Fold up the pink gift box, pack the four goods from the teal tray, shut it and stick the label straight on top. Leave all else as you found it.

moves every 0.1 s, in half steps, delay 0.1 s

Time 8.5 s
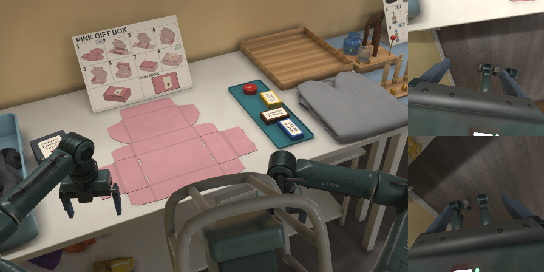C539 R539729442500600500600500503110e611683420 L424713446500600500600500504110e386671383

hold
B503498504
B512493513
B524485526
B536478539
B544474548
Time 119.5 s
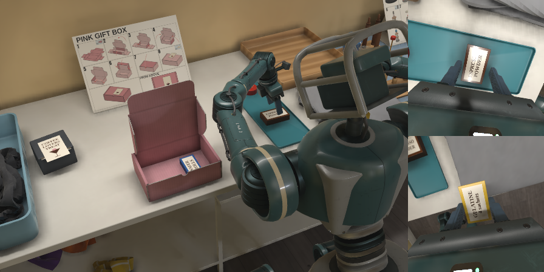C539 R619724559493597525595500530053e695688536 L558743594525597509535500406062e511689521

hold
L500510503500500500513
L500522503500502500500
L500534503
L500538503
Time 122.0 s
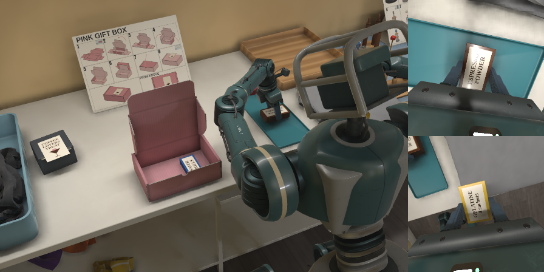C539 R619724560493597525596500530053e695688536 L559747593525597509534500406056e512691521

L515428451e454450485
L523438421e436452476
L528442405
L529442404
L530444402
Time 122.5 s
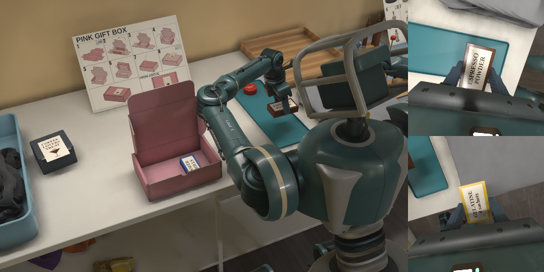C539 R619724559493597525595500530053e696687536 L564730574524596510534501406056e498679516

L529444401e468458476
L529442401e474456475
L529442404e483454477
L530442405e489456479
L530444405e493458480
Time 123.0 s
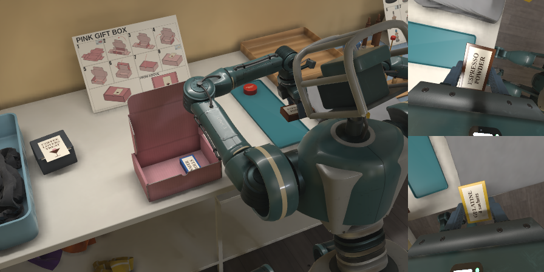C539 R619724560493597525596500530053e696687536 L571715548524597509534501406056e491667509

L525452418e498464483
L519462436e500472487
L511480466e500484493
L504494488
hold
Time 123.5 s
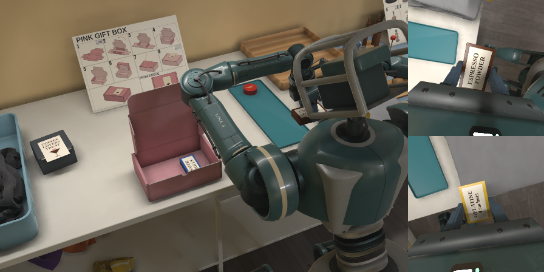C539 R619724559493597525596500530053e696688536 L575707534524597509534500406056e491661506

hold
B499500503
B498501510
B497501522
B495502534
B493502545
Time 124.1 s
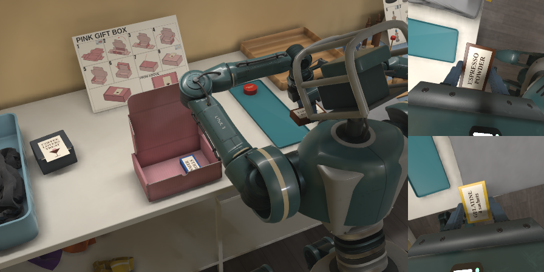C539 R615724560491597524594500534053e691687540 L572707533524597510538500407056e488661499

B492502554
B491503562
B490503570
B488503575
B488503578
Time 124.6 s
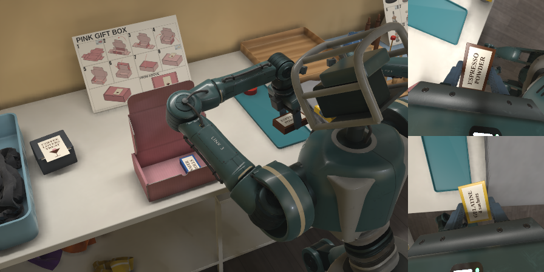C539 R591724559487597522584500554053e669687557 L556707523521597515557500418056e481661470

B488503580
B488503580
B488503577
B489503574
B490503569
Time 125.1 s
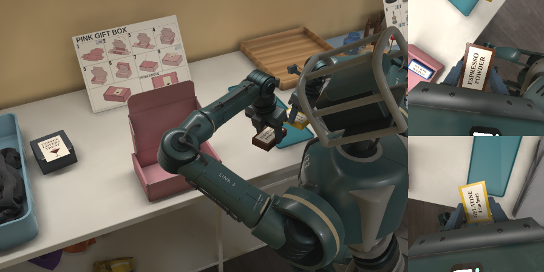C539 R563724550481597517565500576053e637687570 L539707505516597520578500438056e483661433

B491503562
B492502553
B493502542
B495502533
B497501522
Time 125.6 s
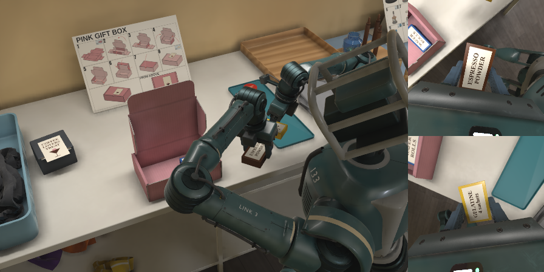C539 R545724539478597513549500587053e616687574 L531707491512597523589500455056e489661411

hold
hold
hold
hold
hold
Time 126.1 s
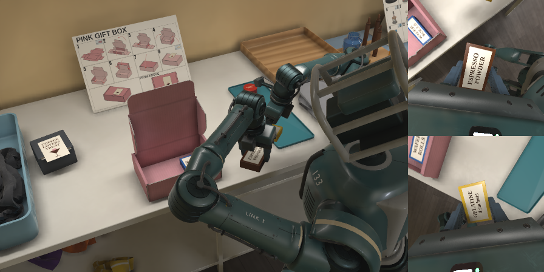C539 R543724537477597512547500588053e614687574 L530707489511597523590500457056e490661409

R482478497500504500500
R463452492500510500500
R445430486500514500500
R435416483500516500500
R431412482500516500500e408440482
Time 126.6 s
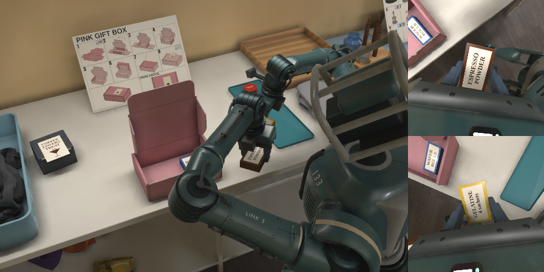C539 R533710535479597514555500584053e597682574 L530707489511597523590500457056e490661409

R429410483500518500500e424420471
R431410482502518501500e438410462
R427416479500518503500e447406454
R416438478499518502500e443418449
R406464478500518500500e438434442
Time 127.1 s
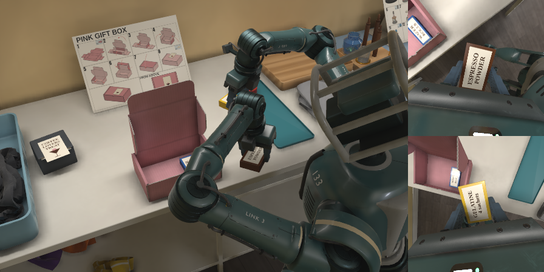C539 R513689530482597517568500573053e580659564 L530707489511597524590500457056e490661409

R394486477500518500500e425454437
R391500474500516503500
R400528476500516503500
R413556478502518501500
R425578483500518500500
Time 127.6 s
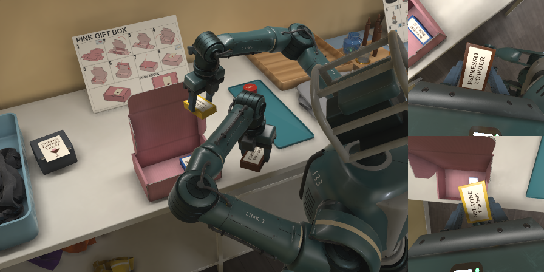C539 R487692524485597521579499561053e559655548 L530707489511597523590500457056e490661409

R432592483499518502500
R435600486499518502500
R437600484499518502500
R437600484500518500500
R438598485500516500500
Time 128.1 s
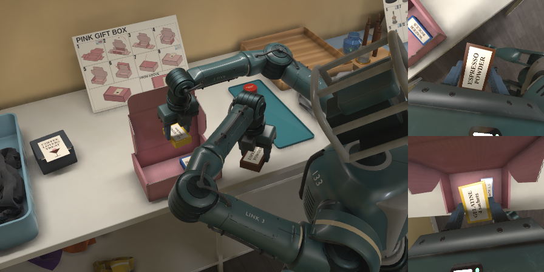C539 R469716521489597523589499546053e544666539 L530707489511597523590500457056e490661409

R447586487499514502500
R460566489499510502500
R479540494500506500500
R491516498
hold
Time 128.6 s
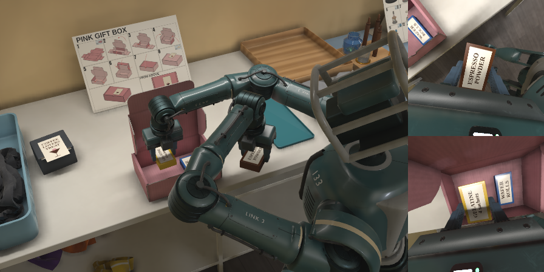C539 R460730519490597524592500539053e536675531 L530707489511597524590500457056e490661409

hold
hold
hold
R502502501
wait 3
R500518503
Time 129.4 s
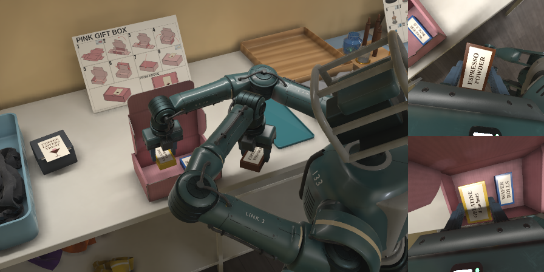C539 R460730519490597524592500539053e536675531 L530707489511597524590500457056e490661409

R498540506500502500500
R498566506
R499582502
R502582501
R500566500
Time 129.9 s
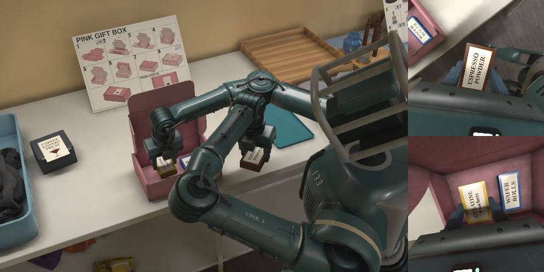C539 R460745520491597524592499538053e535683532 L530707489511597524590500457056e490661409

R500544500
R500524500
R500514500
hold
hold
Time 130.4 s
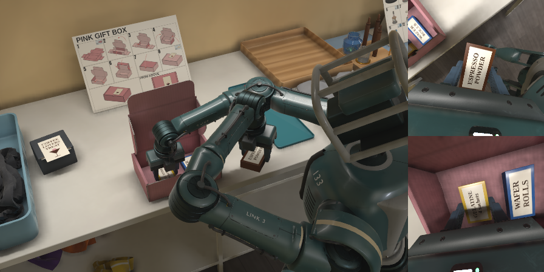C539 R460752520489597524592501539053e535686532 L530707489511597524590500457056e490661409

R499502502500500500500
hold
hold
R500502500
R500500500
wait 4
R500500500500500500514
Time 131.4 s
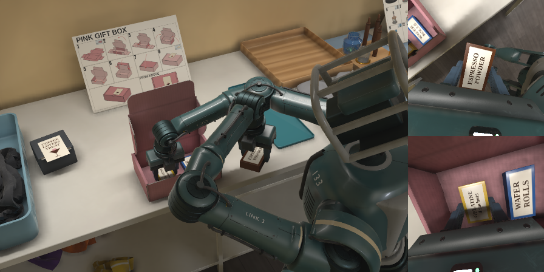C539 R460752520489597524592501539053e535686532 L530707489511597524590500457056e490661409

hold
hold
hold
R500496500
R502492501501500498500
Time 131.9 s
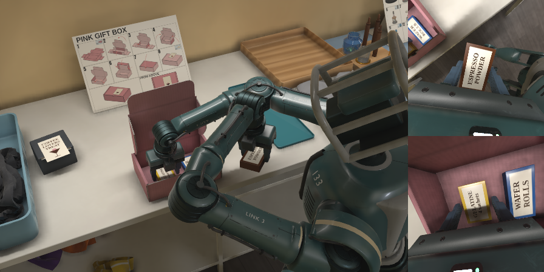C539 R460752520489597524592501539067e535686532 L530707489511597524590500457056e490661409

R502466501
R503428500
R505400504
R509390515
R515392527
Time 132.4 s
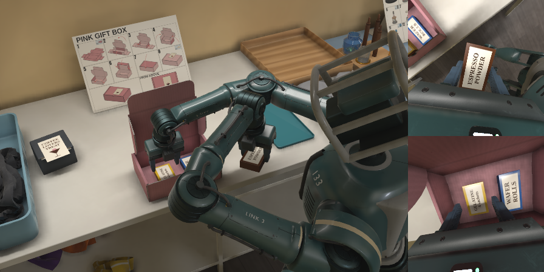C539 R461736521490596524592500538067e537676533 L530707489511597524590500457056e490661409

R522392534
R525396537
R525394540
R525396540
R525394540
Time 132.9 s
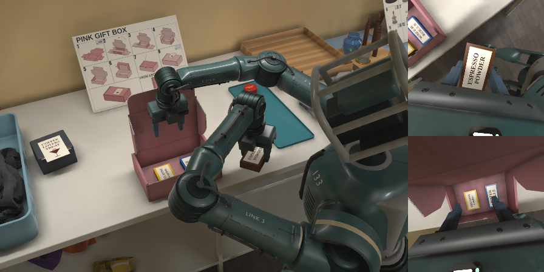C539 R467707530490597524592500538067e544663538 L530707489511597524590500457056e490661409

R525396540 L490502507500496500500
R523398538500498500500 L472508524500488500500
R529408545 L449516539500478500500
R536428558 L430520555500468500500
R544456574 L421520563500464500500e507508533
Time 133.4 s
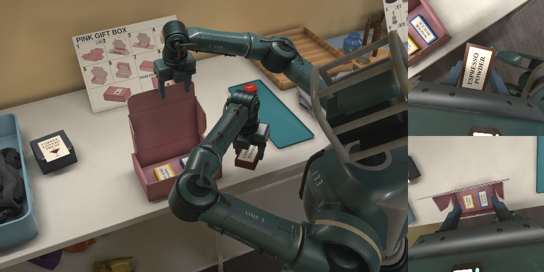C539 R475679543490597523592501539067e551654538 L520710496508597525596499471056e490663412

R554480587 L416516566500462503500e511504539
R557512590 L416510566500462503500e514504544
R552540580 L417506565502462501500e516508548
R543568569 L420516562502464501500e518514552
R540582563e556536558 L424536560502462501500e517524553
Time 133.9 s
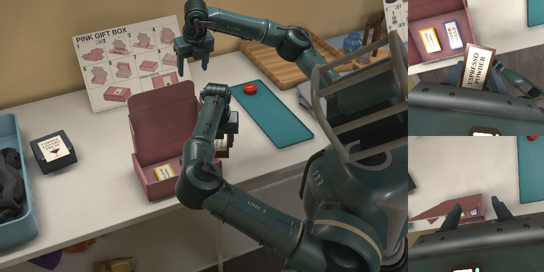C539 R488683562490597524592500539067e565657555 L501713512500597525600500501056e494665425

R538590562 L429554556502462501500e517534556
R539592561 L433562554502462501500e520540559
R534582554 L441558548502466501500
R529568545 L449550539500472503500
R518544529500502500500 L468532526500482503500
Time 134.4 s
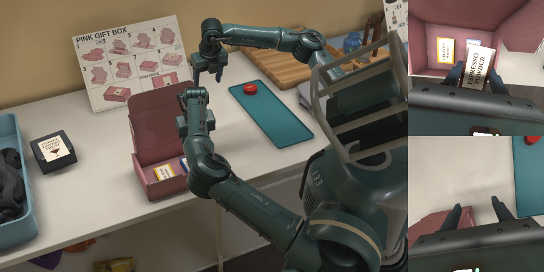C539 R498705577490597523592500539067e578668566 L483727526492597524594500533056e500675439

R510520513 L484514511
hold
hold
hold
hold
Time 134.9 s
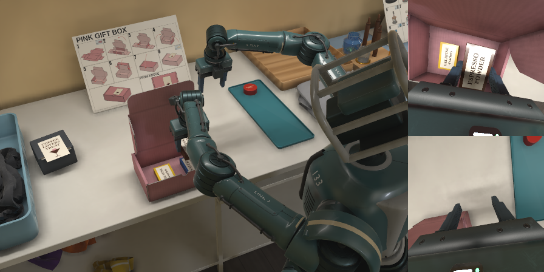C539 R500709580490597524592500538067e579669567 L480730528490597524592501538056e501677441

hold
R498498499
hold
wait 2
L502526501
L501556498
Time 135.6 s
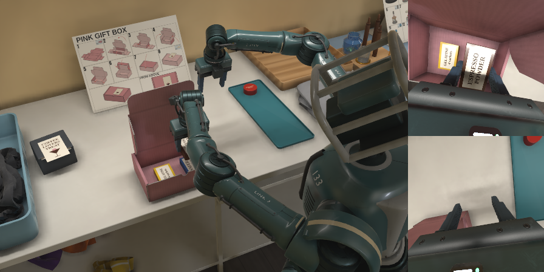C539 R500709580490597524592500538067e579669567 L481733528490597524592501538056e501678441

L501576498
L500574497e494530501
L501554498
L503532500
L500512500
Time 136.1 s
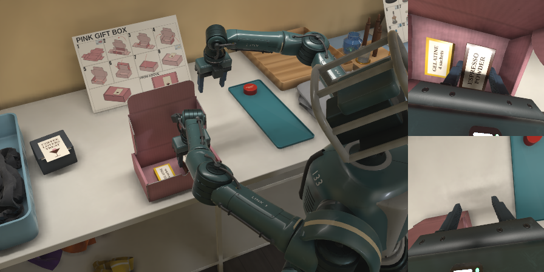C539 R500709580490597524592500538067e579669567 L481747528490597524592500538056e499685441

hold
L500504500500498500500
hold
hold
L500500500500500500500
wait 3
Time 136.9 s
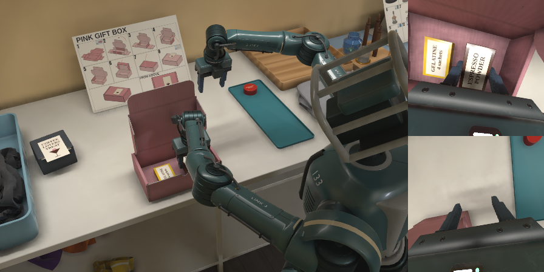C539 R500709580490597524592500538067e579669567 L481747528490597524592500539056e499685441

R511510519500500500505 L500500500500500500514
R522522540
R536536561 L500494500
R547542574 L500484500
R552546580 L499458502
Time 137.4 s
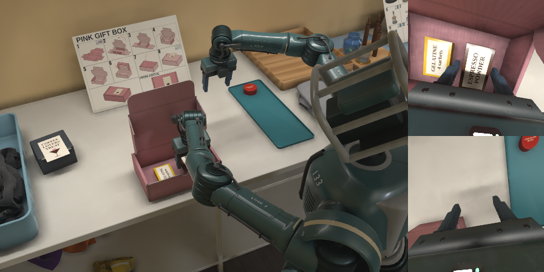C539 R507716591490597524592500538072e586673570 L481746528490597524592500539070e499684441

R552548580 L499434502
R550548582502500501500 L500430500
R550548579 L501446498
R550548582 L500470500
R550548579500502500500
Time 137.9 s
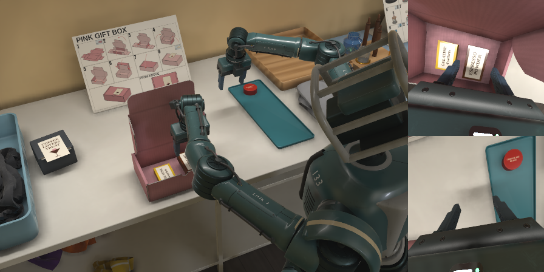C539 R522730615490597524592500538072e597681574 L481732528490597524592500539070e500678440

R549546578e520514503
R549546581e510512503
R549546581 L500500500
R549548578
R540540566
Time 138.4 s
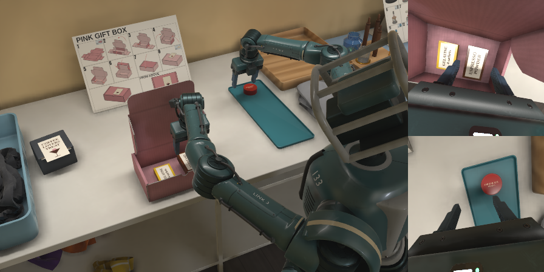C539 R536742635491597524593499538072e599685574 L481732528490597524592500539070e500678441

R529528548500500503500
R516514528
hold
hold
hold
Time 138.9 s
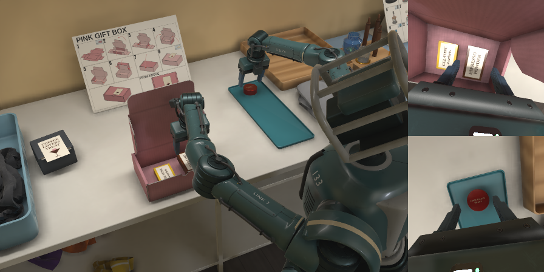C539 R539745640490597524593500538072e598687574 L481732528490597524592500539070e500678441

R502512504
R505524506
R504534505
R500536503
R499534502
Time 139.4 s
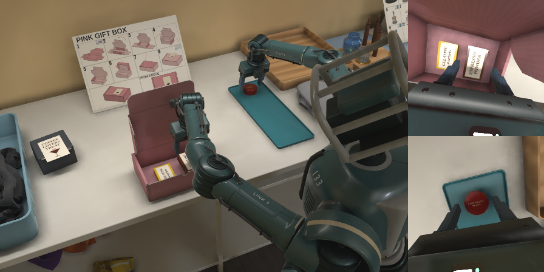C539 R540751641490597524593500538072e597689574 L481732528490597524592500539070e500678441

R500526500
R500514500
hold
hold
hold
R500500500500500500460 L508502476e482484471
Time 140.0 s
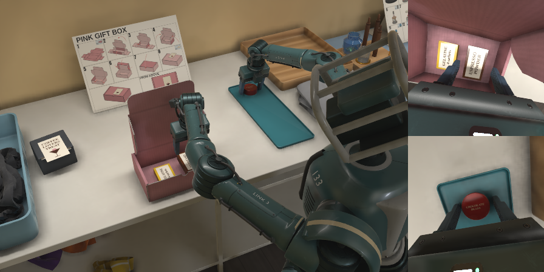C539 R540755641490597524593500538072e597691574 L481732528490597524592500539070e500678441

R500500500500500500460 L518502448
R500500500500500500460 L527502420
R500498500500500500460 L534504407
R500488500500500500490 L537504397e463470401
R500474497500500500490 L536504394e473470404
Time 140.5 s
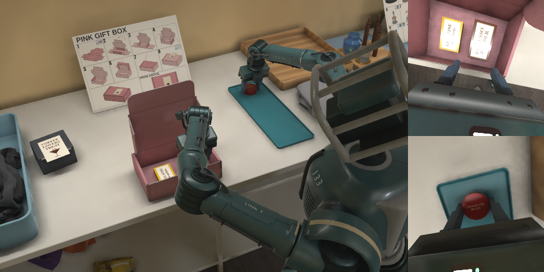C539 R540754641490597524593500538055e597690574 L487733507489596525592500539070e489671419

R497454490500500500490 L538502395
R496438479 L539504394
R492444445 L538504395
R486460413501500498500 L536504394
R481474397 L537504397e502486408
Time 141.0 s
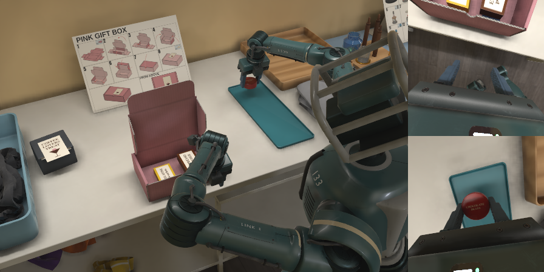C539 R537742631490596525593500538055e605686575 L497733480489596525592500539070e485667395

R477476392 L538504395
R479476390 L538502395
R480478391498500499500e511490499 L535504398
R479478390e501484498 L529504414
R479478390 L522502436498500499500
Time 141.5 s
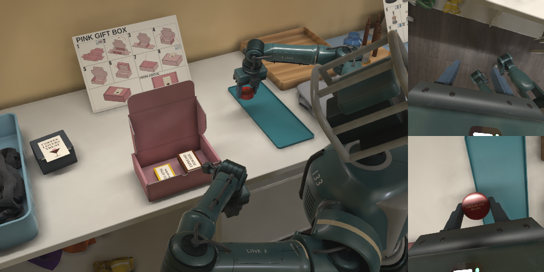C539 R530735599490596525593500538055e610684574 L506734452489596525592500539070e489666370

R480480391 L512502464
R481482390
R486488388
R493496388
R497500386
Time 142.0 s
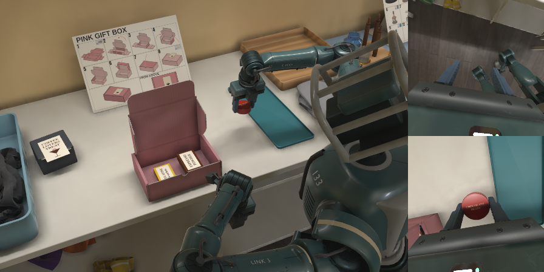C539 R527731573490596524593500538055e606682574 L507735449490597524592500539070e490667366

R497502386
R497502386500498497500e449476494
R496500388e442472490
R493500391500500500500e433476486
R487502396e426476481
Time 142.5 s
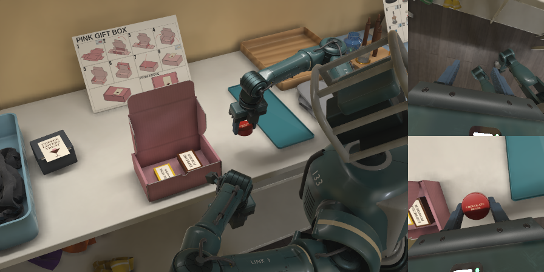C539 R525732543490596524592500538055e592676572 L507735449490597524592500539070e490667366

R457500419
R423500446
R400500466
R392500473
R388500474499498502500
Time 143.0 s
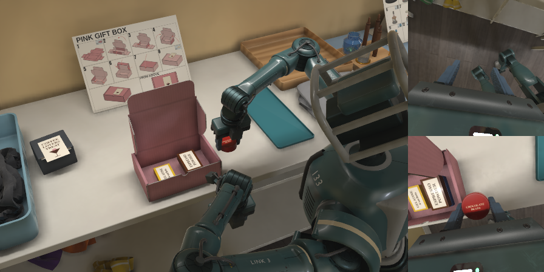C539 R502732528491597524593499538055e568672563 L507735449490597524592500539070e490667366

R388500474
R388500474
R388500474
R387500476
R390500479500500500500
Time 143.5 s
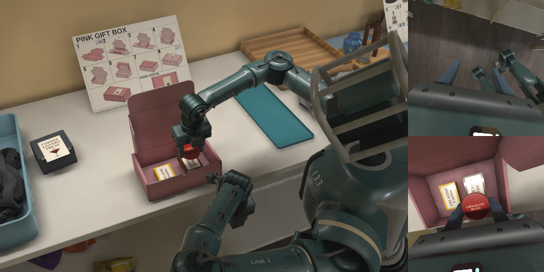C539 R476732522491597524592500538055e546675546 L507735449490597524592500539070e490667366

R406500481
R428500485499498502500
R459500494
hold
R498500503502500501500
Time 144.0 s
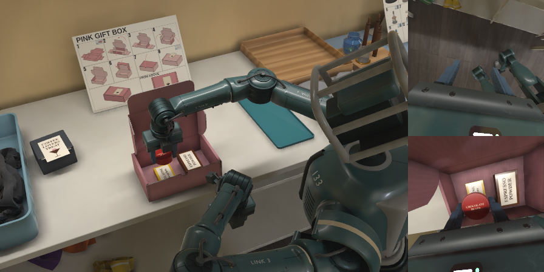C539 R460732519490597524592500539055e536678531 L507735449490597524592500539070e490667366

R500498503
R500502503
R500526503
R498554503
R496574505
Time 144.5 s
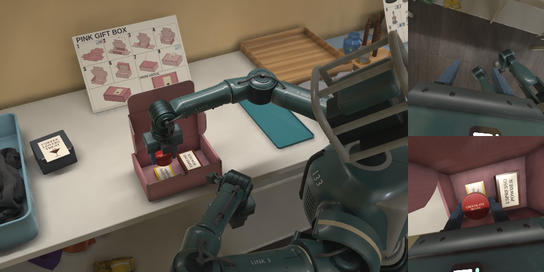C539 R460737519490597524592500539055e536680532 L507735449490597524592500539070e490667366

R496574505
R499556502
R500532500
R500512500
R500504500
